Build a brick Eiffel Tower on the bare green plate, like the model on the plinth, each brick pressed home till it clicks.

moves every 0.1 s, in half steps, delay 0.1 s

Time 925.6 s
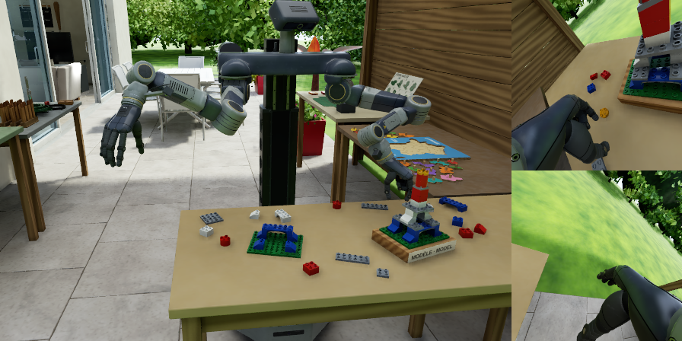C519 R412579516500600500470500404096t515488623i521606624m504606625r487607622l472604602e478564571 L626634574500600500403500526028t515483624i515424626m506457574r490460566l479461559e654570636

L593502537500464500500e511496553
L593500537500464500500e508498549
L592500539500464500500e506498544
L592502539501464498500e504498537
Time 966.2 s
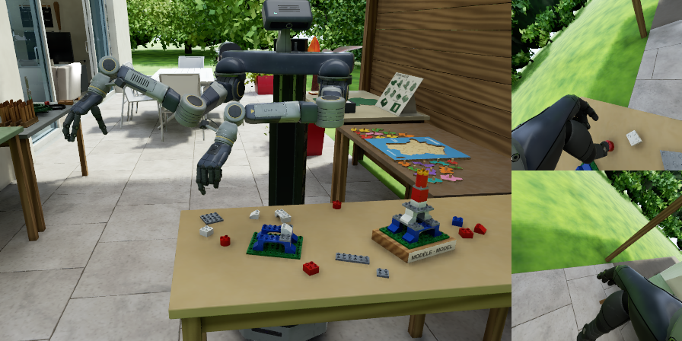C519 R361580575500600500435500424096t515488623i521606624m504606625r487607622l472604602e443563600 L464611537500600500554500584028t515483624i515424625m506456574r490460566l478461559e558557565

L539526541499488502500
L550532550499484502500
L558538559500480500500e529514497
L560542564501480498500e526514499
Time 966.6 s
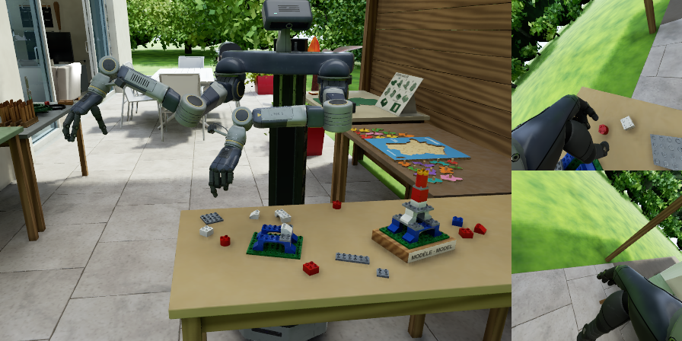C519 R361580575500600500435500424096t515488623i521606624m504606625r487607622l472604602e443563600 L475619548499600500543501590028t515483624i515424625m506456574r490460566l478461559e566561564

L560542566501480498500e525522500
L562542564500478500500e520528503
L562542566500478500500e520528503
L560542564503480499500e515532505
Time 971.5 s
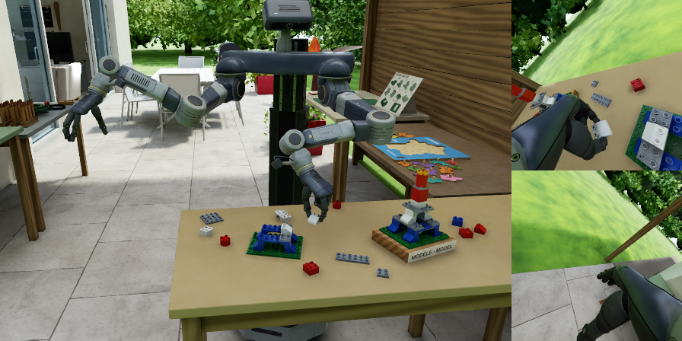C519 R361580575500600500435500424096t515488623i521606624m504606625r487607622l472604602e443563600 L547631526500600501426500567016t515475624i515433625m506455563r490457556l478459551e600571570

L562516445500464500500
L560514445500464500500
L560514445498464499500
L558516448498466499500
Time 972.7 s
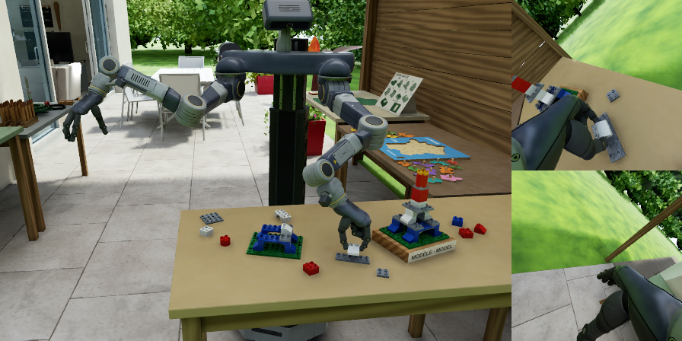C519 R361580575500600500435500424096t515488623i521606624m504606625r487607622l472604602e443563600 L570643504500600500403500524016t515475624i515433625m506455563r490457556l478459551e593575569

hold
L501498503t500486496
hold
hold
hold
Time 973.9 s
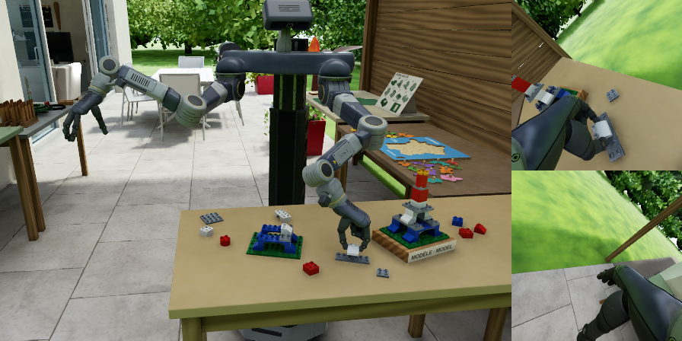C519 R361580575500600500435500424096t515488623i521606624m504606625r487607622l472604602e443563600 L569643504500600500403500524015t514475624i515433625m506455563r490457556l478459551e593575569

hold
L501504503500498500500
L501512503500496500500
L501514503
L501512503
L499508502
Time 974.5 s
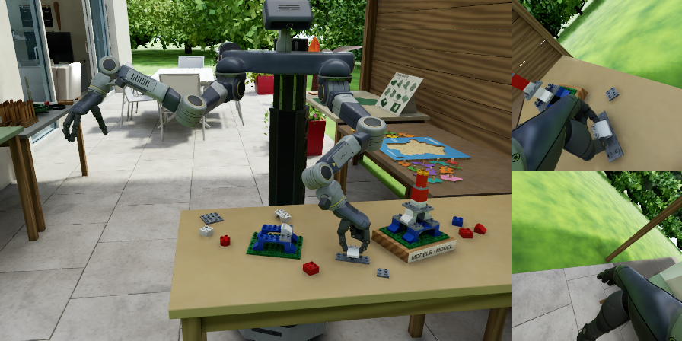C519 R361580575500600500435500424096t515488623i521606624m504606625r487607622l472604602e443563600 L570645504500600500402500522015t514475624i515433625m506455563r490457556l478459551e592576569

L498502499
L500502500
L501504503
hold
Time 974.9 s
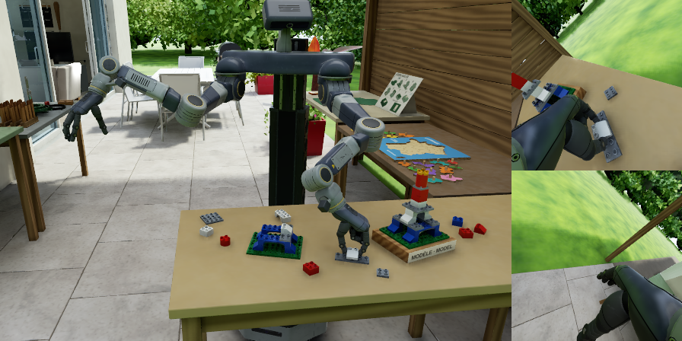C519 R361580575500600500435500424096t515488623i521606624m504606625r487607622l472604602e443563600 L569646504500600500403501522015t514475624i515433625m506455563r490457556l478459551e591577569

Lt503486497
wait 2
L501504503t503476492i504523492m500500501r500500501l500500501
L499506502t505463484i507535483
L499510504t506459482i507539481
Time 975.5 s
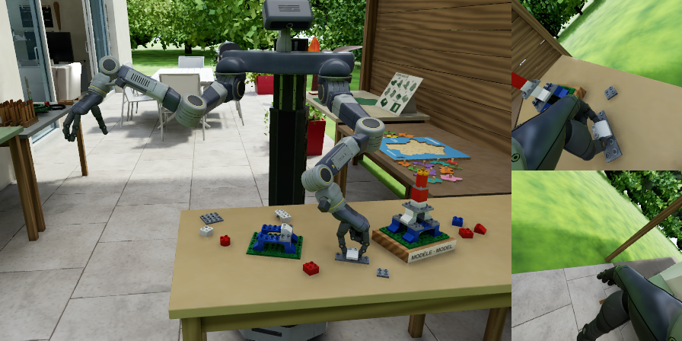C519 R361580575500600500435500424096t515488623i521606624m504606625r487607622l472604602e443563600 L569647504500600500403501522015t515474624i516434625m506455563r490457556l478459551e591577569

L499514504i507539480r500500499l500500499
L499518504t506460482m500500499
L499522504
L499522504
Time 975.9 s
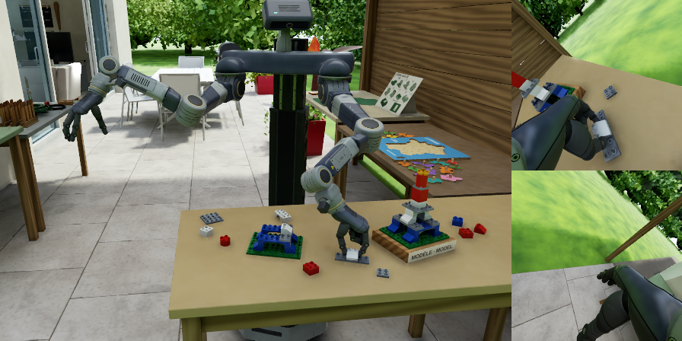C519 R361580576500600500435500424096t515488623i521606624m504606625r487607622l472604602e443563600 L569648504501600499403501522014t514473624i515433625m506455563r490457556l478459551e590578569

L499526504
hold
Lt505464484i507537482
L501518504t504469488i506533486
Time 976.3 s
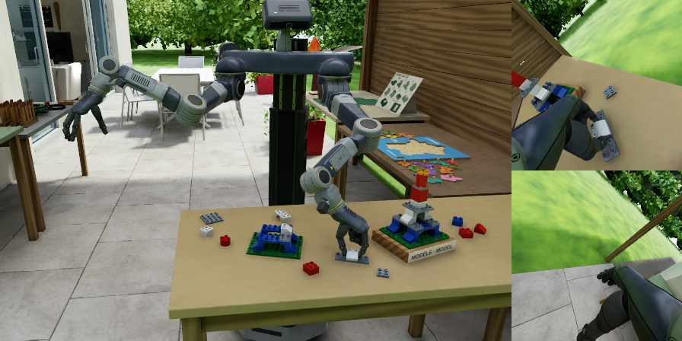C519 R360580576500600500435500424096t515488623i521606624m504606625r487607622l472604602e443563600 L569648504501600499403501522013t514472623i515433625m506455563r490457556l478459551e590578569

L501512504t504473491i505529489
L501508503t503475492i504527490
L501504503501500503500t503477493i503525491
L501504504
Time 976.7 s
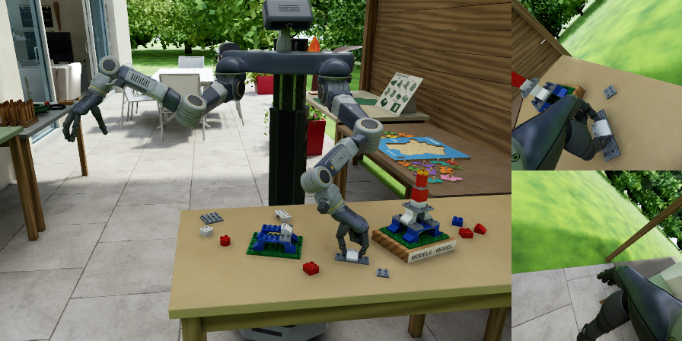C519 R361580575500600500435500424096t515488623i521606624m504606625r487607622l472604602e443563600 L569647504501600499402501522014t514473624i515433625m506455563r490457556l478459551e591578569

Lt503478493i504523492
L501504504
Lt503474492i504526491
L501500504
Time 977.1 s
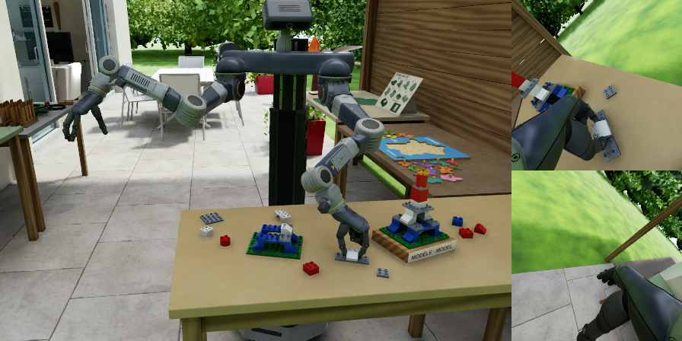C519 R361580575500600500435500424096t515488623i521606624m504606625r487607622l472604602e443563600 L569647504500600499402500522015t514474624i515433625m506455563r490457556l478459551e591578569

L501482504t503478493i503523492e502486494
L499460504t502480494i501520493
L489438507500508500500t502482495i500518494
L475430510500518500500t503483495i502517495
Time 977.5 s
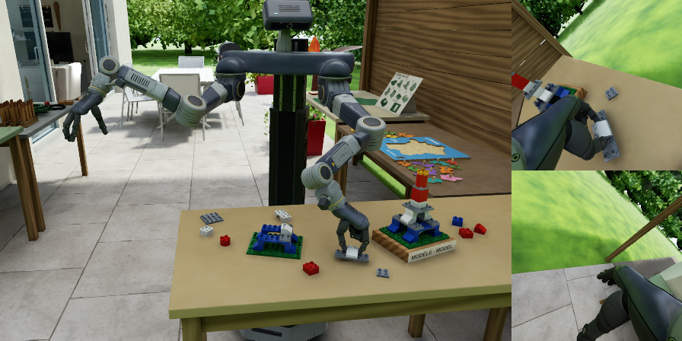C519 R361580575500600500435500424096t515488623i521606624m504606625r487607622l472604602e443563600 L568642504500600500403500523015t514474624i516433625m506455563r490457556l478459551e593574568

L461442514500528500500t502484496i502516496
L452458517500534500500t502485496i503515496e504478495
L447470519500538500500i502515496e505480498
L445472519500538500500t501486496e499482496
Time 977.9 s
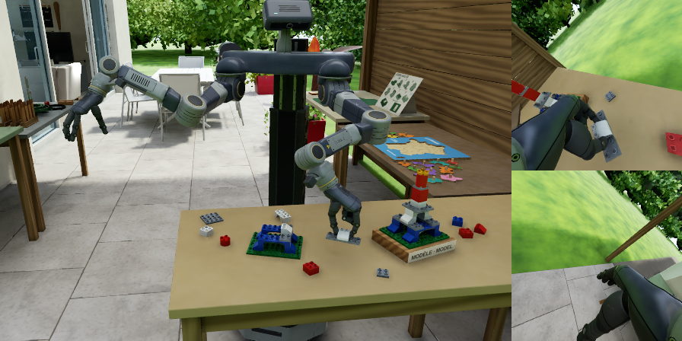C519 R361579575500600500435500424096t515488623i521606624m504606625r487607622l472604602e443563600 L559630507500600499410500544015t515474624i515433625m506455563r490457556l478459551e596569568

L447472519500538500500
L447472519500538500500i502514496
L447474519502538501500
L447478519502538501500
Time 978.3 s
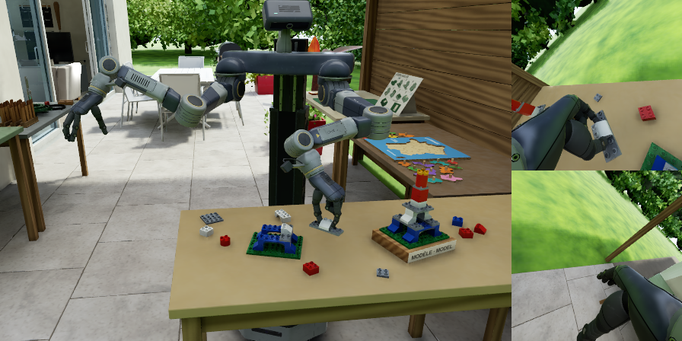C519 R361580575500600500435500424096t515488623i521606624m504606625r487607622l472604602e443563600 L547625511501600500426501568015t515474624i515433625m506455563r490457556l478459551e596566567

L447486519499538502500e491486495
L447494519499536502500
L447496519500536500500
L447498519500538500500
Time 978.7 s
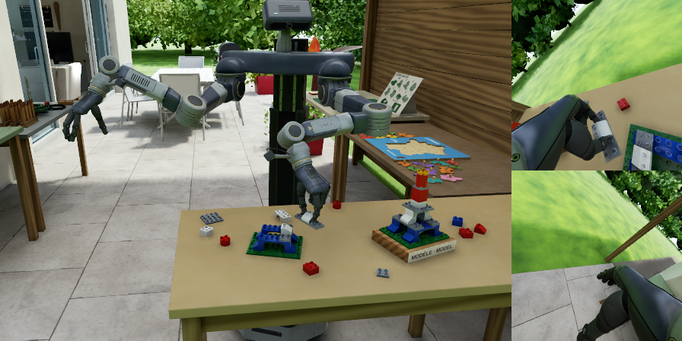C519 R361580575500600500435500424096t515488623i521606624m504606625r487607622l472604602e443563600 L535622515500600500448500585015t515474624i515433625m506455563r490457556l478459551e595564567

L447498517499538502500
L447500519499538502500e491496497
L447500519500538500500
L447500519500538500500
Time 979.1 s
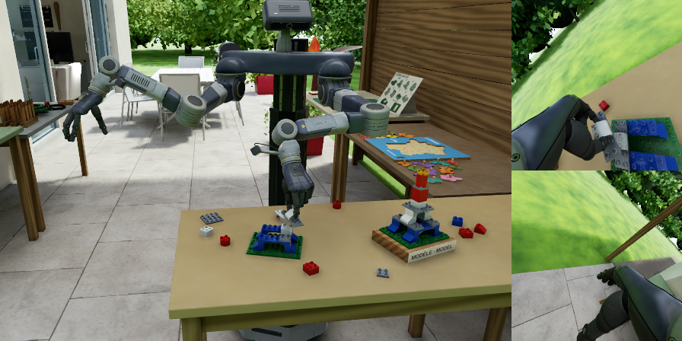C519 R361580575500600500435500424096t515488623i521606624m504606625r487607622l472604602e443564600 L523622519500600500475500597015t515474624i515433625m506455563r490457556l478459551e592563566

L447500517499536502500
L449502518499536502500
L451512519500536500500e484500497
L458524517500530500500t500486496
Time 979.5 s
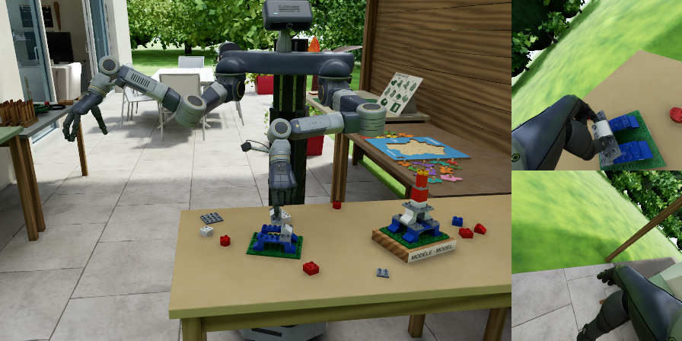C519 R361580575500600500435500424096t515488623i521606624m504606625r487607622l472604602e443563600 L513622522500600500499500600015t515474624i515433625m506455563r490457556l478459551e590564566

L476536508500518500500
L492540504
L502528501
L504514501
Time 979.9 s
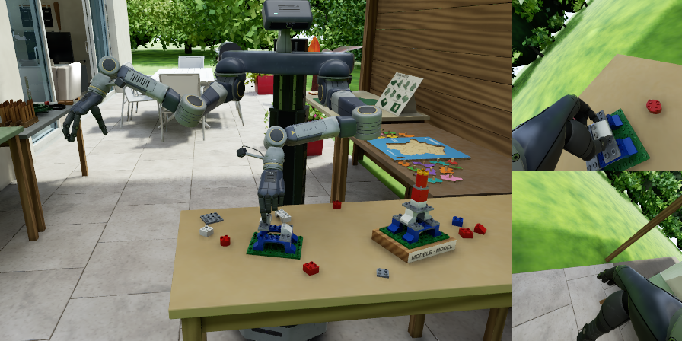C519 R361580575500600500435500424096t515488623i521606624m504606625r487607622l472604602e443563600 L507630524501600500514500599015t514474624i515433625m506455563r490457556l478459551e588568566

L504504501
hold
hold
L502500501
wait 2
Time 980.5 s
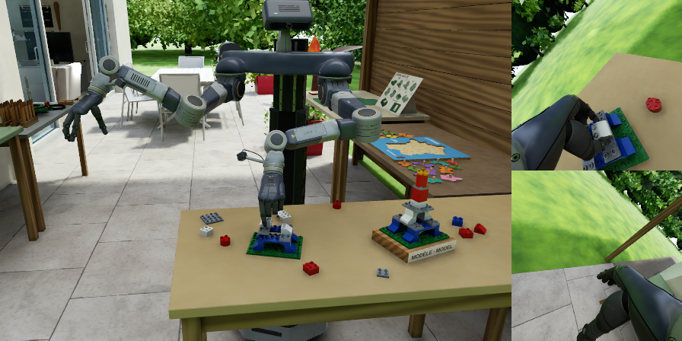C519 R361580575500600500435500424096t515488623i521606624m504606625r487607622l472604602e443563600 L507632524500600500514500599015t514474624i515433625m506455563r490457556l478459551e588568566

hold
L504506501
L504514499500502500500
L503514497
L502510501
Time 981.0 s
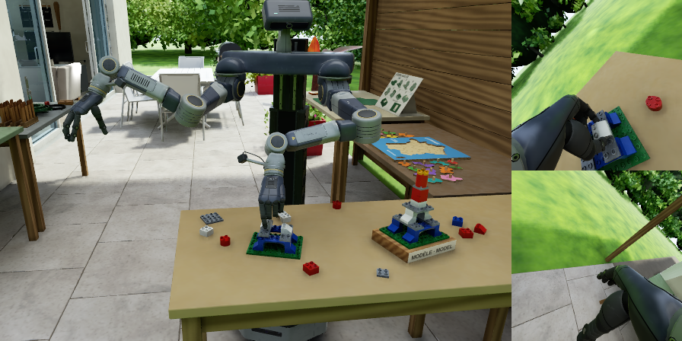C519 R361580575500600500435500424096t515488623i521606624m504606625r487607622l472604602e443563600 L507634523500600500515500599015t514474624i515433625m506455563r490457556l478459551e588570566

L499506504
L498502506
L497500508
hold
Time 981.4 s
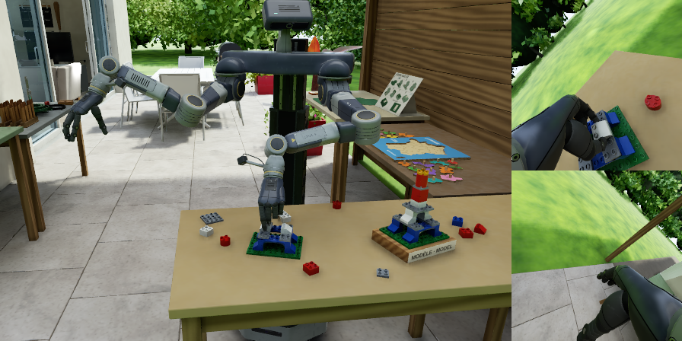C519 R361580575500600500435500424096t515488623i521606624m504606625r487607622l472604602e443563600 L507635524500600500515500599015t514474624i515433625m506455563r490457556l478459551e588570566

L501500503
L503500499
L505502498
L505504498
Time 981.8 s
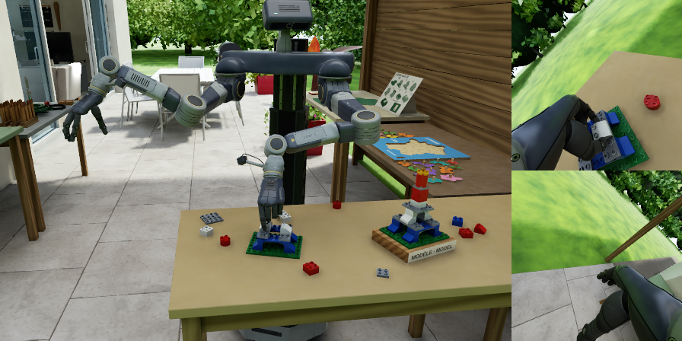C519 R361580575500600500435500424096t515488623i521606624m504606625r487607622l472604602e443563600 L507635524500600500515500599016t514475624i515433625m506455563r490457556l478459551e588570566

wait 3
L502500501t501493499i501506499
L502498501t500499500i500500501e498496499
L502498501t500501500i500498500e499490497
L502496501t500503500i500497500e503492499
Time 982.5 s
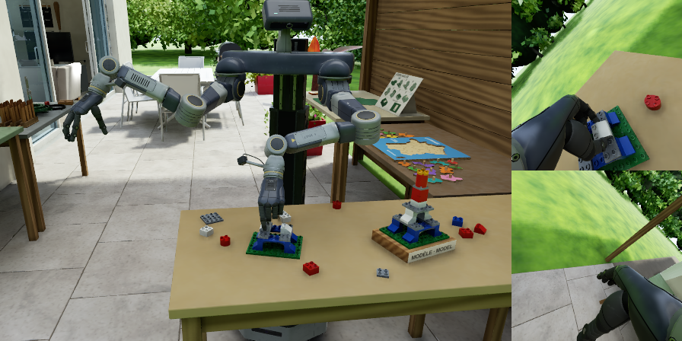C519 R361580575500600500435500424096t515488623i521606624m504606625r487607622l472604602e443563600 L507635524500600500515500599017t514476624i515432626m506455563r490457556l478459551e588569566

L501496503500504500500t500503500i500497500
L499498504499506502500i500498500
L499508504i500497500m500501503r500501502l500501501
L501518503500502500500t501501500m500501507r500501504l500501503
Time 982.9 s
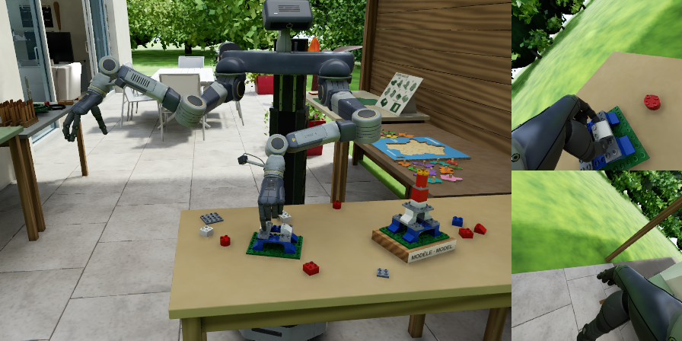C519 R361580575500600500435500424096t515488623i521606624m504606625r487607622l472604602e443563600 L507635524500600500518500598022t514479624i515429626m506455563r490457556l478459551e588570566

L501522503498500499500i500498500m500502507l501502506
L502530505496500501500m500500506
L502534507493500502500i500497500r500500502
L504536508493500502500r500500502
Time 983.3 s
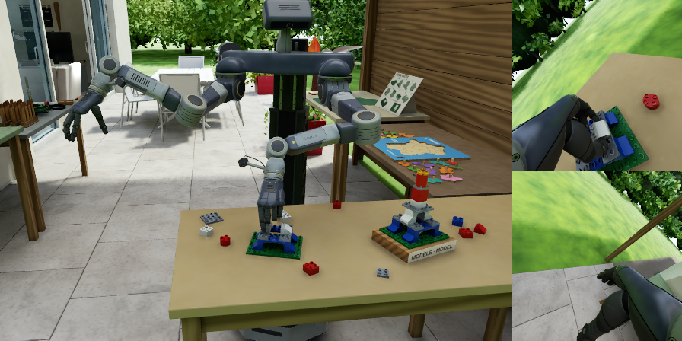C519 R361579576500600500435500424096t515488623i521606624m504606625r487607622l472604602e443563600 L506637524499600497518504598022t514480624i515429625m506457570r490458560l478461556e588571567

L504536506500500500500t501498501i500496501l500500501
L502536501507500498500t502500501i501499500m500500503r500502505l500500503
L502536494514500496500t502495501i501506500m500500502r500501503l500500502
L503534492518500496500t503490499i502513498m500500498r499500500l501499498
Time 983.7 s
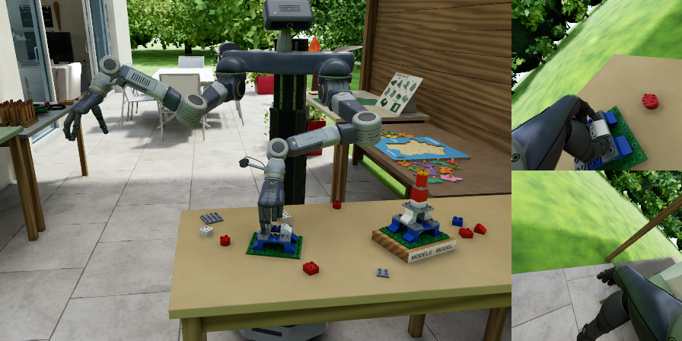C519 R361579576500600500435500424096t515488623i521606624m504606625r487607622l472604602e443564600 L506637525498600497518503598023t513479623i515426625m506457573r490459564l478461558e588572567

L503534492517500495500t503484498i502517497r500500497e484500497
L503534499515500495500t502483497i502513498m500500497r500500497
L502532505t501484497i501508499m500500497r500500497l500500498
L505530510505500498500t501486498i501503501m500500497r500500497l500500498
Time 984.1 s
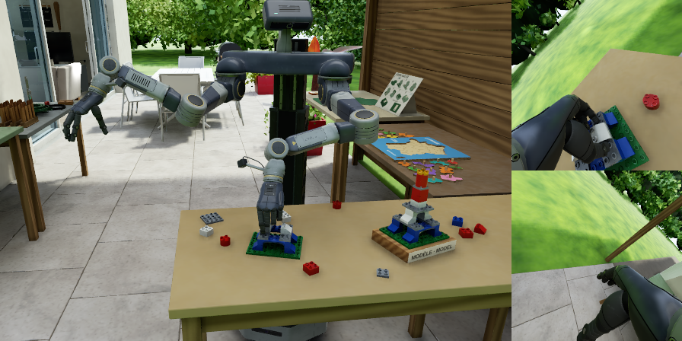C519 R361580576500600500435500424096t515488623i521606624m504606625r487607622l472604602e443564600 L506638522500600506518494598024t515484625i515433623m507457570r490459562l479460556e586570566

L506520513498500499500t500489498i500500501m500500497l500500498
L505508515494500500500t500491499i500499501m500500498r500500498
L504496512494500500500t500494499i500499501m500500501r500500501l501500500
L504486508496500499500t500499500i500496501m500500505r500500503l500500502
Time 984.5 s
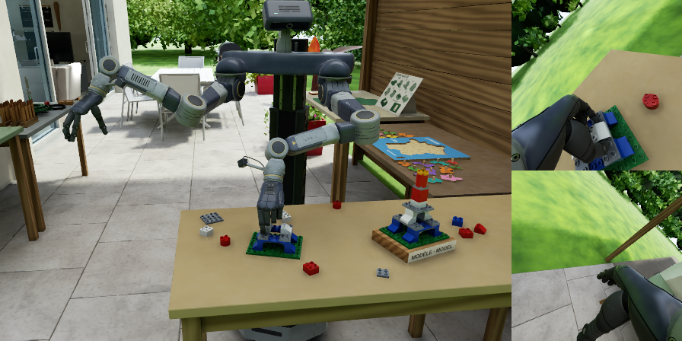C519 R361580575500600500435500424096t515488623i521606624m504606625r487607622l472604602e443564600 L506637523500600502518498598023t515481624i515430624m507456567r490459559l479460554e587570566

L502486505498500499500t500503500i500495500m500500506r500500504l500501506
L503490503i500495500m500500506l500501505
L503496503r500500502
Lr500500502
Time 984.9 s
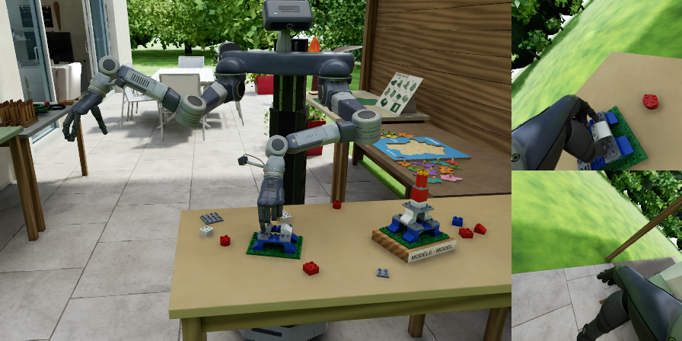C519 R361580575500600500435500424096t515488623i521606624m504606625r487607622l472604602e443563600 L507636524500600500518500598026t515481624i515425625m507457573r490460563l478461558e588570566

L499496502r500500502
L499478502r500500502
L502458505500502500500e508472496
L510444520500512500500
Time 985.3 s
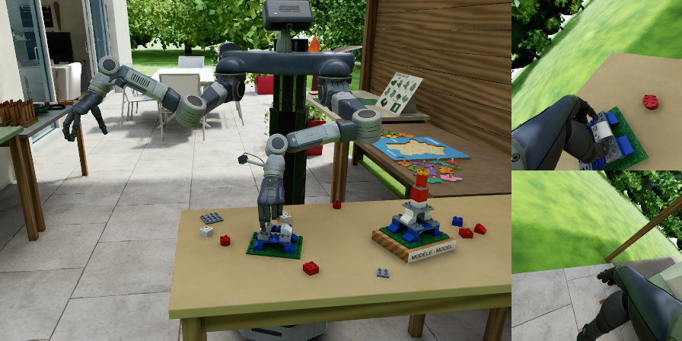C519 R361580575500600500435500424096t515488623i521606624m504606625r487607622l472604602e443563600 L506634524500600500518500598027t515482624i515424625m507457574r490460565l479461559e588569566

L515442537500522500500
L520460552500530500500
L524482559500536500500e552490516
L522502563500536500500e553496519
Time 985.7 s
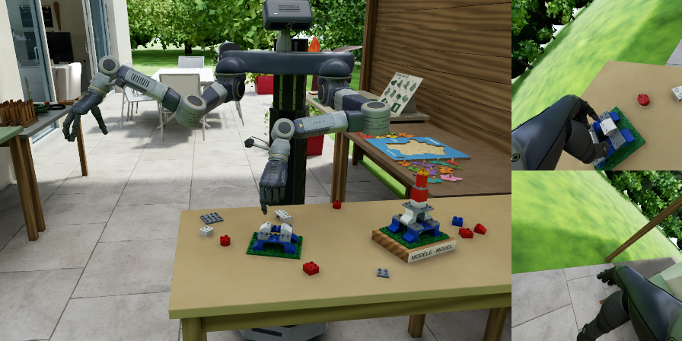C519 R361580575500600500435500424096t515488623i521606624m504606625r487607622l472604602e443563600 L509623531500600500532500595027t515482624i515424625m507457574r490460565l479461559e596563567

L522516563500536500500e548504521
L522522563502538501500e549506524
L523522561502538501500e545504524
L522524563500536500500e543502523
